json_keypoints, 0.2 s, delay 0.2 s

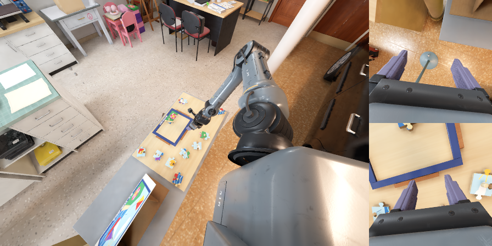R 258 -484 83, 37 -14 -92, -34 -94 0, 58. L 245 423 212, 23 12 -96, -25 -95 -18, 94. Base. Head -73 61. Camera 179 -62 902, 14 -46 -88, -96 -29 0
{"right": {"points": [213.6, -467.4, 193.4, 271.6, -447.1, 83.1, 244.7, -520.8, 83.3]}, "left": {"points": [216.5, 407.7, 328.0, 230.4, 368.3, 201.9, 259.0, 476.7, 222.7]}, "base": [0.0, 0.0, 0.000], "head": [-1.275, 1.071]}

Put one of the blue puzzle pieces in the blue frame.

{"right": {"points": [128.0, -443.0, 177.9, 187.2, -438.4, 66.5, 140.6, -501.4, 66.8]}, "left": {"points": [216.7, 407.5, 327.9, 230.5, 368.2, 201.7, 259.1, 476.5, 222.6]}}
